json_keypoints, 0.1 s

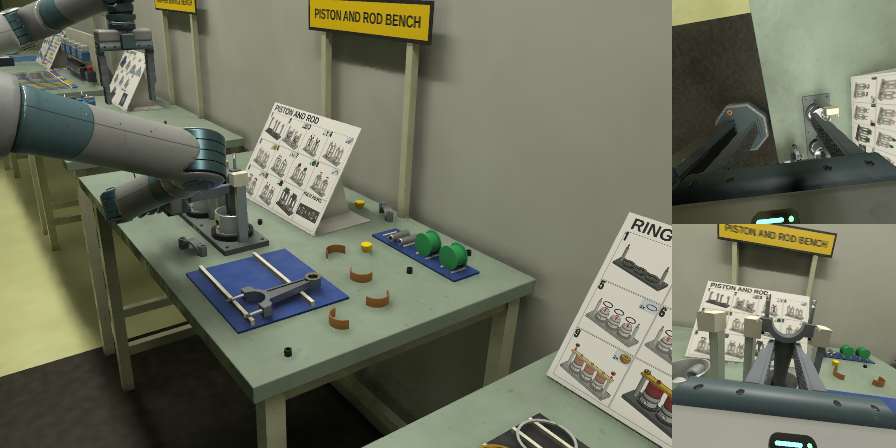R 642 112 144, 100 3 0, 3 -100 0, 35. L 501 380 329, 0 0 -100, 100 3 0, 100. Base. Camera 132 -1170 604, 50 78 -38, 84 -54 1
{"right": {"points": [521.6, 108.8, 144.6, 640.9, 139.3, 144.3, 642.3, 84.4, 144.1]}, "left": {"points": [500.9, 380.2, 448.6, 560.5, 381.5, 328.5, 440.9, 378.1, 328.7]}, "base": [0.0, 0.0, 0.000]}

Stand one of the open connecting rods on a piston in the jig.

{"right": {"points": [521.7, 108.1, 144.5, 640.7, 149.2, 144.1, 642.6, 73.2, 143.9]}, "left": {"points": [500.9, 380.4, 448.5, 560.6, 381.6, 328.4, 441.0, 378.2, 328.6]}}
